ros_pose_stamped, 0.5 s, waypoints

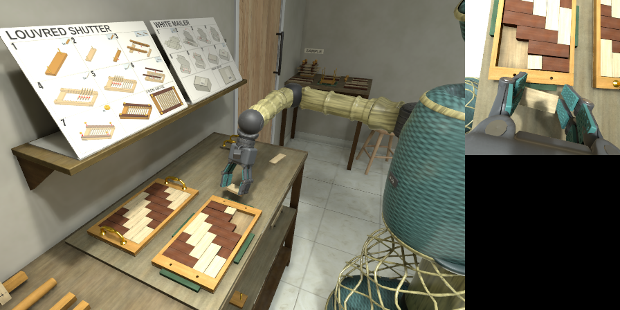R 709 2 81, 19 32 -93, 86 -51 0, 66. Camera 617 797 634, 11 -87 -47, -99 -13 0
pose: {position: {x: 0.7092, y: 0.0024, z: 0.0813}, orientation: {x: -0.852, y: -0.488, z: -0.166, w: 0.094}}
gripper: {position: 0.0659}

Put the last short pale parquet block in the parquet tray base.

pose: {position: {x: 0.7069, y: 0.0279, z: 0.0943}, orientation: {x: -0.925, y: -0.327, z: -0.182, w: 0.059}}
gripper: {position: 0.0562}
